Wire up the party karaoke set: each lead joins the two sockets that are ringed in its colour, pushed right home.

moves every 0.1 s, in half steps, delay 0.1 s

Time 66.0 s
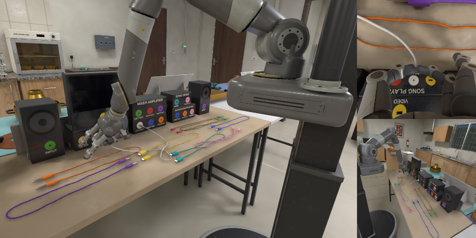C519 R424601446461587529433495426004t500484659i530597675m500511661r470598675e490450414

R491500513t500515490i500492503m500477484r500493503e496506500
R494500506t500512492m500481488r500493503e498504500
R498500502t500511493i500499501m500482489r500498501e500502500
Ri500502499r500502499
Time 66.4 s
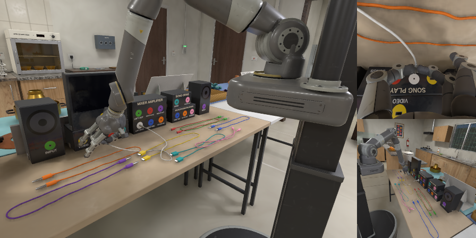C519 R422600448461587529433495426004t500484659i530590678m500511661r470591678e489451414

hold
Ri500503499m500482488r500503499
hold
hold
R496498506
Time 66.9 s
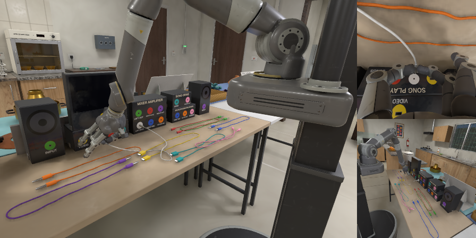C519 R422601448461587529433495426004t500484659i530594677m500511661r470594677e489451414

R491498511
R485498515
R483496519
R481494523
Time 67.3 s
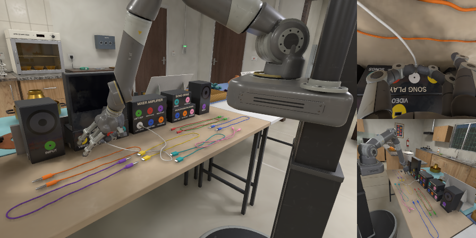C519 R420600451461587529433495426004t500484659i530594677m500511661r470594677e488452413

R481496521
R485498517
R491498511
R494498506
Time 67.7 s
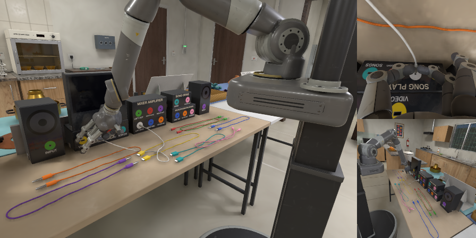C519 R416600455461587529433495426004t500484659i530594677m500511661r470594677e487454412

R496500504
R496500504
R496500504
R496500504
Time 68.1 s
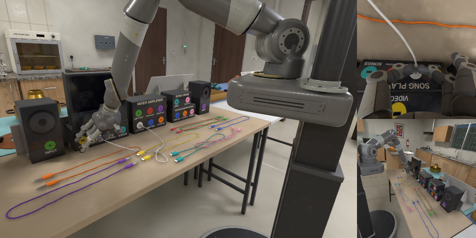C519 R415599456461587529433495426004t500484659i530594677m500511661r470594677e487454412

R496498504
R496498504
R496498504t500513492i500501500m500480487r500501499
R494498504t500515490m500477484
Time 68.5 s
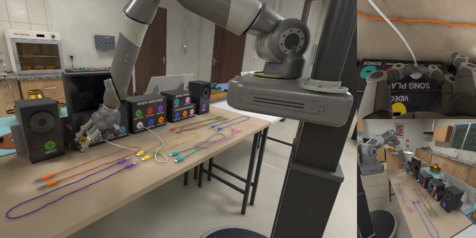C519 R415599457461587529433495426004t500484659i530594677m500511661r470594677e487455411

Rt500517489m500474482
R494500504t500519487m500471479
Rt500521485m500469475
Rt500523483m500466472
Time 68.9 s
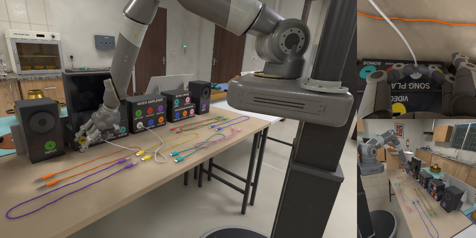C519 R414600457461587529433495426004t500484659i530595677m500511661r470594676e487455411

R496498504
hold
hold
R496498504500500502500
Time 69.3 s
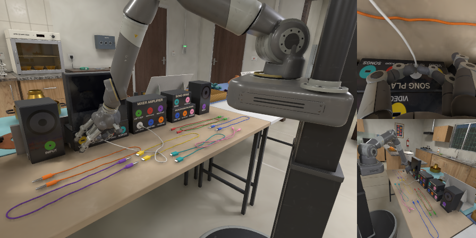C519 R414600457461587529433495426004t500484659i530595677m500511661r470594676e487455412

hold
hold
hold
R496498506
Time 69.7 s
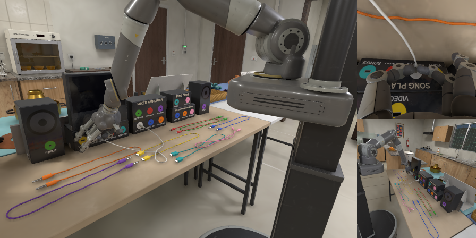C519 R414600457461587529434495425004t500484659i530595677m500511661r470594676e487455413

R494498508
hold
hold
R494498504
R492498504
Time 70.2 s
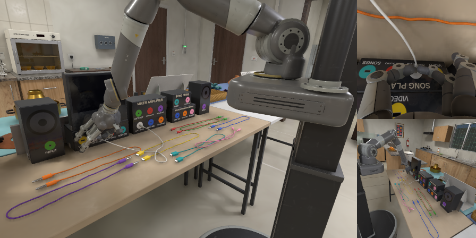C519 R414600457461587529434495425004t500484659i530595677m500511661r470595676e487455414

R492500504
R494500504
R496500506
hold
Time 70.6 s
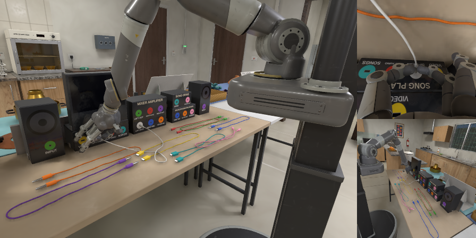C519 R414600457460587529434495425004t500484659i530595677m500511661r470595676e487455414

R496498504
R498496502
hold
hold
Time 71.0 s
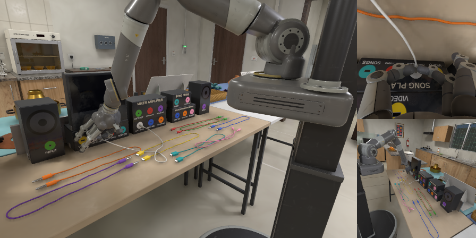C519 R414600457460587529434495425004t500484659i530595677m500511661r470595676e487455414

R498498500t500518488m500473480
R500500500500500502500t500506496m500490494
Rt500499500m500501500
Rt500498500m500502500
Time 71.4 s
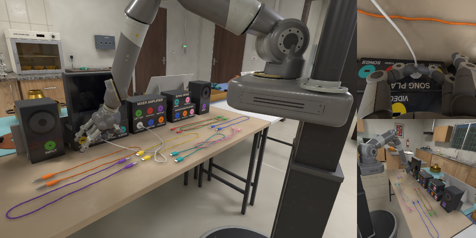C519 R414600457460587529434495425004t500484659i530595677m500511661r470594676e487455415

R502504496498500502500t500496500m500504500
R503508490496498504500t500495500m500505500
R503512490496498506500t500494500i500514492m500506500r500514493
R502512492496498506500t500496499i500517491m500504499r500517491
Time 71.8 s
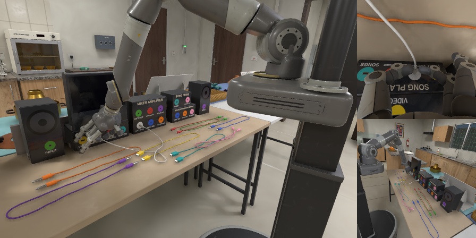C519 R414600456458587528435493424010t500481659i530595677m500515661r470594676e488454420

R500508494t500499499i500519489r500517490
R500502498498498502500i500515490r500516489
Rt500501500r500513490
Rt500505500i500509492m500496500r500510492
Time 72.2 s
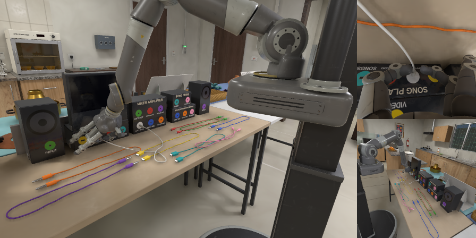C519 R414602455455586525436489424017t500478658i530617663m500519660r470618663e489455428

Rt500505500m500495500
Rt500505500m500495500
Rt500504500m500495500
Rt500504500m500495500
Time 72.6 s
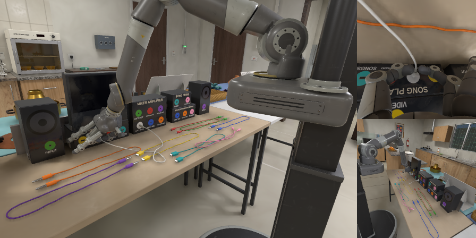C519 R414602455455586525436489424008t500483658i530625657m500514660r470625657e489454429

Rt500501500m500495500
Rm500499499
Rt500508495i500496503m500486492r500498502
Rt500517489i500493506m500475482r500494505
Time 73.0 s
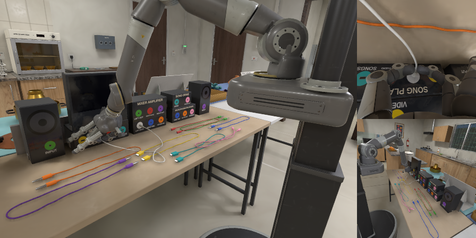C519 R415602455455586525436489424003t500484658i530625657m500511660r470625657e489454429

Rt500522485i500493506m500468474r500491507
Ri500492506m500469475r500492506
R496498500i500492506r500492506
R494498502t500521486i500492506r500492505
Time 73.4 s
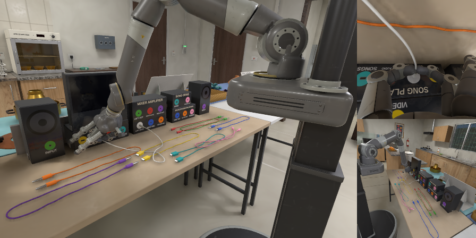C519 R415602455455586525436489424000t500486657i530617663m500508659r470616664e489455429

R494498506i500492505r500492505
R494498508i500492505r500492505
R493498510i500492505r500492505
R493500510i500492505r500492505
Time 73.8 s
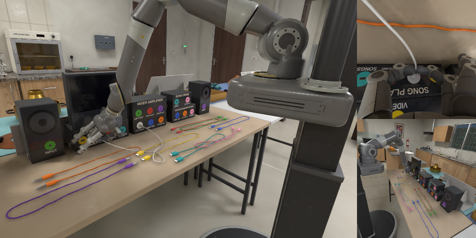C519 R414603455455586525436489424000t500486657i530606671m500509659r470606671e489455429

R489498511i500493504r500492504
R487498513
R485494515
R485492517m500469476r500497501
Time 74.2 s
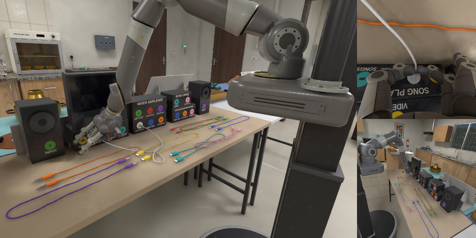C519 R414603456455586525436489424000t500487657i530599675m500509659r470598675e489455429

R487494521
R491494517
R491496521
R489496523
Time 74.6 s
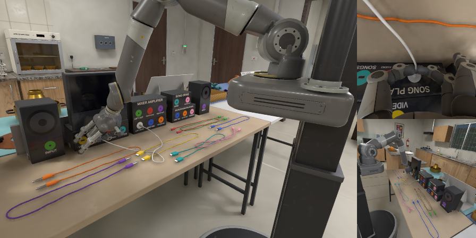C519 R413602457455586525436489424000t500487657i530598675m500509659r470595676e489455429

R487496523
R485494525
hold
hold
R489496519
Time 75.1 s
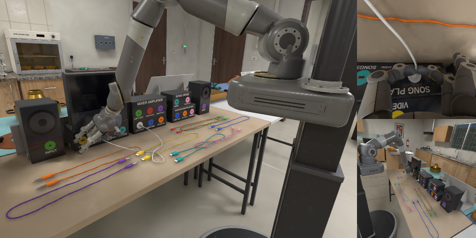C519 R413602457456586525436489424000t500487656i530598675m500509658r470595676e489455429

R493496512
R496498506500500500500
R500500502
R502500498
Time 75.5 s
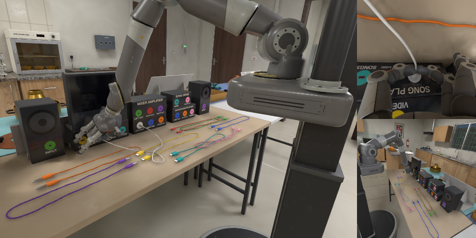C519 R413602457455586525436489424000t500487656i530598675m500509659r470595676e489455429

R504500498
hold
hold
R502500500t500518488i500502499m500472479r500503499
R502498502t500509494i500512493m500485490r500514493
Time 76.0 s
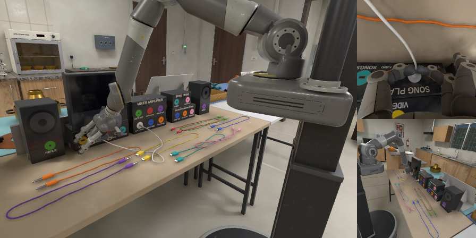C519 R414602457455586525436489424000t500487657i530598675m500509659r470595676e489455428

R510488499t500497500i500516490m500503499r500521488
R520478495500502502500t500493501i500522485m500510501r500516490
R540470494504514504500t500493501i500515489m500510501r500516489e516464497
R552464495508526506500t500494501i500510491r500512491e514460473
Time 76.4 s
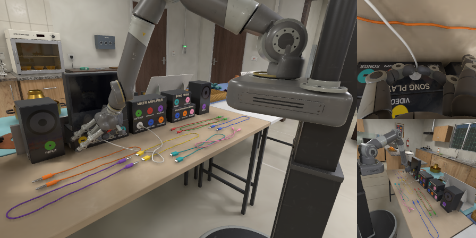C519 R417599456455586526435489425009t500483657i530618663m500515659r470614665e490452429

R554472495508532506500t500498500i500504496m500502500e507470450
R554478497510534505500i500504496
R556480499510536505500i500503497
R558484499508538504500
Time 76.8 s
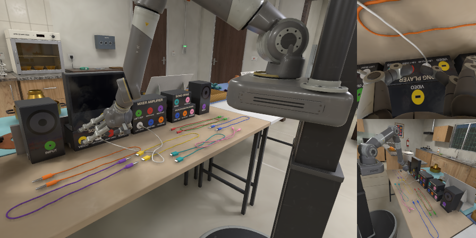C519 R429593455460581541419489442016t500479658i530621661m500519660r470623658e492445421

R558486501506538500500r500502498
R558488501504538498500i500503497
R558490503502538496500i500503497
R560492503498538496500i500503497
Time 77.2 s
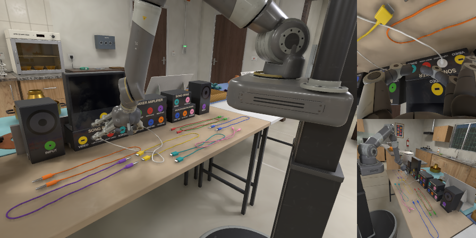C519 R442590456473580554406490467016t500479658i530619662m500519660r470623659e494442409

R558494503494538496500i500503497
R556496503490536497500i500503497
R556498503486536497500
R554500503484534497500i500505496
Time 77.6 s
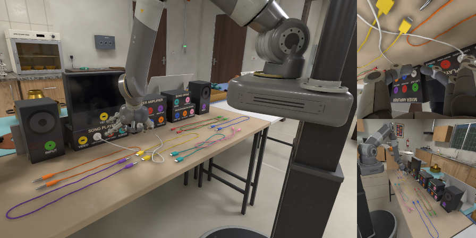C519 R455589456490584554401491495016t500479658i530616665m500519660r470623659e496439410

R552502503482532497500i500506495
R550504505480532499500i500506495
R548508503478532503500i500505496
R548510503476530503500i500505496
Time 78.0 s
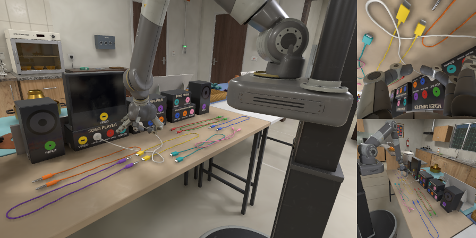C519 R467589456502590543402493520016t500479658i530619662m500519660r470623659e499435420

R544514503476530505500i500504496
R540522504476528507500
R534528504480522505500i500503497
R526532502486516505500i500503497
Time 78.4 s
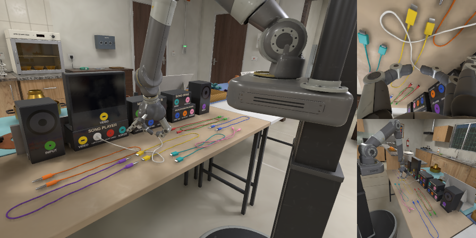C519 R477593457505596526410494542016t500479658i530621661m500519660r470623659e503433432

R516528501492510502500
R506518500
Ri500503497
hold
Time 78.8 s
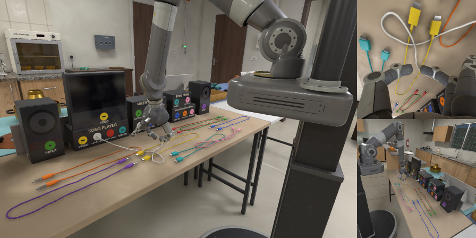C519 R480599457506598521412495548016t500479658i530620661m500519660r470623659e502436437

Ri500503497
Ri500503497
Ri500503497
Ri500503497
Ri500503497
hold
Ri500505496
Ri500506495
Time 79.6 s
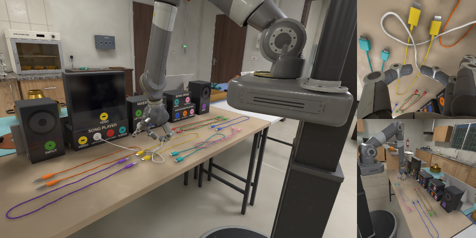C519 R479599457505598521412495548016t500479658i530616665m500519660r470623659e502436437

R500502500i500505496
R500512500500496500500i500505496
R500526500500492500500i500505496
R500538500500492500500i500505496
